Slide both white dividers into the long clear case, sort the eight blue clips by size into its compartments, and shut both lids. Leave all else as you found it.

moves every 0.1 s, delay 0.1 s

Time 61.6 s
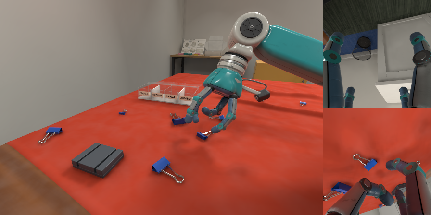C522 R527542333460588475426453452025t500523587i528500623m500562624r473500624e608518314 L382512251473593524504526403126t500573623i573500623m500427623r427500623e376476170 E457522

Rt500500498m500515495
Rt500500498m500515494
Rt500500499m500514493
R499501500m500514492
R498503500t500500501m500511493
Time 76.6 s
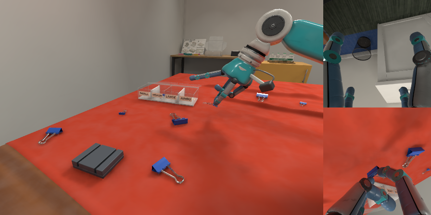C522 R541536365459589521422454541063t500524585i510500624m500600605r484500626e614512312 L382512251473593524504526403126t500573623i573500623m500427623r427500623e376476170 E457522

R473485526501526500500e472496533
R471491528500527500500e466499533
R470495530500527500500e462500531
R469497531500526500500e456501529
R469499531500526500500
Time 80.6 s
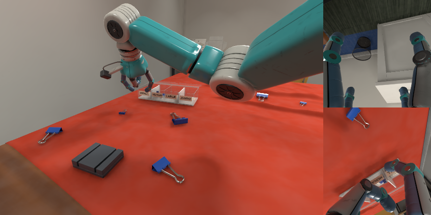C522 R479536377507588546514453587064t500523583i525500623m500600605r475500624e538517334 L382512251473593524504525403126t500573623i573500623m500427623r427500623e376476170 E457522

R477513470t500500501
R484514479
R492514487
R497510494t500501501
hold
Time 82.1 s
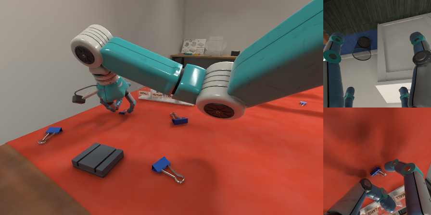C522 R469548366508588546515453587064t500523584i525500623m500600605r475500624e533522328 L382512251473593524504526403126t500573623i573500623m500427623r427500623e376476170 E457522

hold
Ri494500501r506500501
Rt500500498
Ri494500501r506500501
Ri494500500r506500500
Ri494500500r506500500
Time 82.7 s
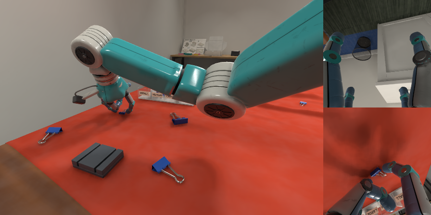C522 R469548366508588546515453587064t500523584i520500624m500600605r480500625e533522328 L382512251473593524504526403126t500573623i573500623m500427623r427500623e376476170 E457522

Ri494500500r507500500
Ri493500500r508500499
Rt500500501i492500499r508500498
Ri492500498r507500498
Ri490500497r509500497
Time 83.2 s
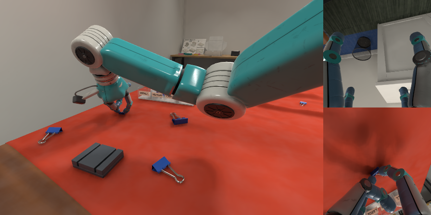C522 R469548366508588546515453587064t500523584i511500625m500600605r490500624e533522328 L382512251473593524504526403126t500573623i573500623m500427623r427500623e376476170 E457522

Rt500500501i489500496r511500495
Ri488500494r512500494
R501498500i486500493r514500493
R501492501
R502483503500501500500
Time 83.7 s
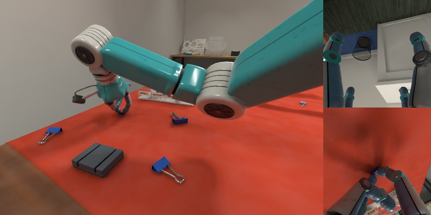C522 R469548366508588546515453587064t500523585i510500625m500600605r490500625e533522328 L382512251473593524504526403126t500573623i573500623m500427623r427500623e376476170 E457522

R504474508500503500500
R507468515501504500500
R511467526500505500500e501478515
R515470536500506500500
R518479543500507500500
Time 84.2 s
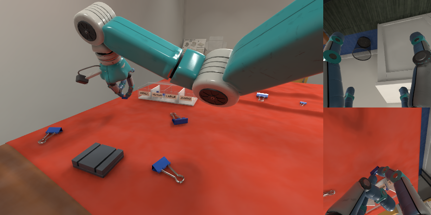C522 R472535374510588546520453586064t500523585i510500626m500600605r491500625e532515333 L382512251473593524504526403126t500573623i573500623m500427623r427500623e376476170 E457522

R519490546500506500500
R520497548501506501500
R520502547501506501500
R517507541500505500500
R514511532500504500500
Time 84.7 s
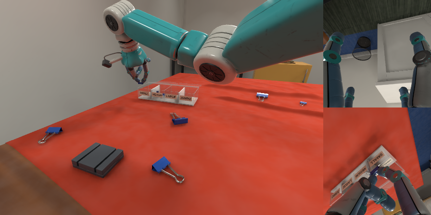C522 R482531399515588544530453583064t500523585i510500626m500600605r491500625e533504339 L382512251473593524504526403126t500573623i573500623m500427623r427500623e376476170 E457522

R509513520501503500500
R505512509
R501506503
hold
hold
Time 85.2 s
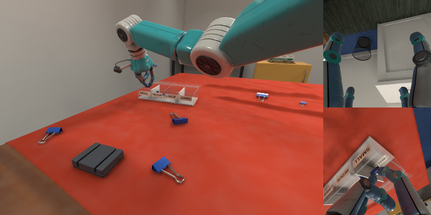C522 R486537409518588543534453582064t500523585i510500626m500600605r491500625e531502340 L382512251473593524504526403126t500573623i573500623m500427623r427500623e376476170 E457522

hold
Ri506500500r494500500
hold
Ri506500500r494500500
Ri506500500r494500500
Ri506500500r494500500
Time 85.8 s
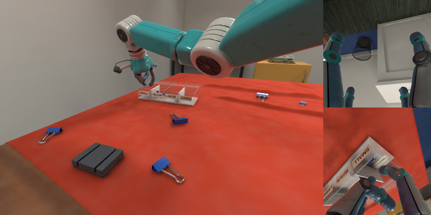C522 R486537409518588544534453581064t500523585i515500625m500600605r486500625e531502340 L382512251473593524504526403126t500573623i573500623m500427623r427500623e376476170 E457522

Ri506500499r494500499
Ri506500499r494500499
Ri506500499r494500499
Ri506500499r493500499
Ri507500499r492500500
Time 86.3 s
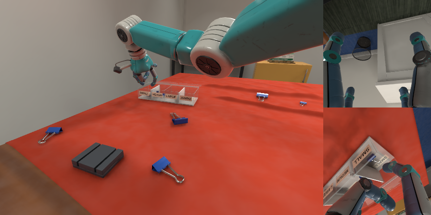C522 R486537409518588544534453581064t500523585i522500624m500600605r479500624e531502340 L382512251473593524504526403126t500573623i573500623m500427623r427500623e376476170 E457522

Ri507500499r492500500
hold
R500498499t500500499
R498493496
R495487491500499500500t500500499
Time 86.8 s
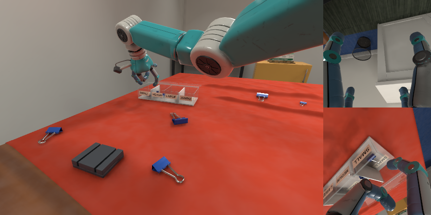C522 R486537409518588544534453581064t500523585i530500623m500600605r469500623e531502340 L382512251473593524504526403126t500573623i573500623m500427623r427500623e376476170 E457522

R488488481500497500500
R481493471500496500500
R474496462500495500500t500500501e494510494
R470497457500495500500e491509492
R470499456500494500500
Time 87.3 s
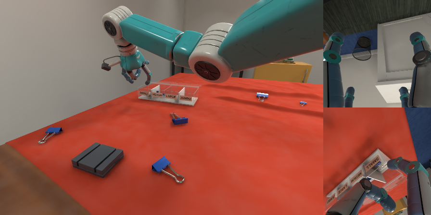C522 R478533397515588545529453583064t500523584i531500623m500600605r469500623e530505338 L382512251473593524504525403126t500573623i573500623m500427623r427500623e376476170 E457522

R470500456499494500500t500500498
R470501456499494500500
R469501456500494500500
R470501456500494500500
R470501456500494500500
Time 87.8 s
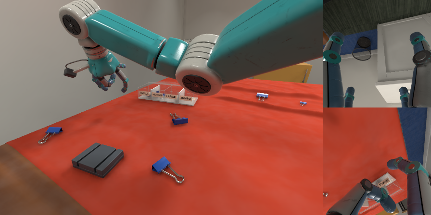C522 R461534373510588546519453586064t500523583i531500623m500600605r469500623e521510331 L382512251473593524504525403126t500573623i573500623m500427623r427500623e376476170 E457522

R470502456500494500500t500500501
R470503456500494500500
R470505456500494500500t500500502e479501481
R471508458500494500500e480500481
R474509463500495500500
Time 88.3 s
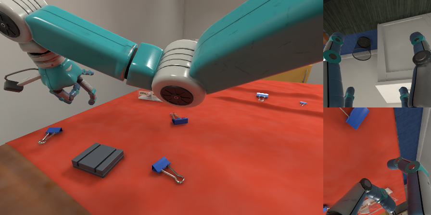C522 R442537346504588547508453588064t500523584i531500623m500600605r469500623e507512319 L382512251473593524504526403126t500573623i573500623m500427623r427500623e376476170 E457522

R479510470500496501500t500500498
R487511480500497501500
R494511489499498500500
R498507495
Rt500500501
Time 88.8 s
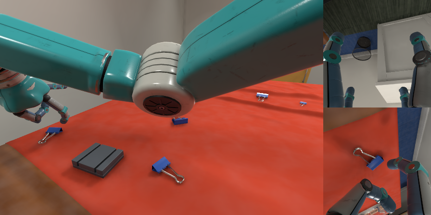C522 R434542335501588547503453588064t500523583i531500623m500600605r469500623e503514313 L382512251473593524504525403126t500573623i573500623m500427623r427500623e376476170 E457522

hold
Rt500500501
R500499501t500500501
R500503504501501500500t500500501
R499508506
R499510505500501500500t500500499
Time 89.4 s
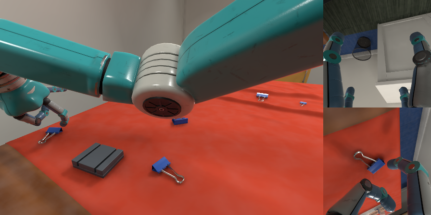C522 R433544335502588547504453588064t500523584i531500623m500600605r469500623e503514312 L382512251473593524504526403126t500573623i573500623m500427623r427500623e376476170 E457522

R500509503t500500498
hold
R500500500
Rt500500501
hold
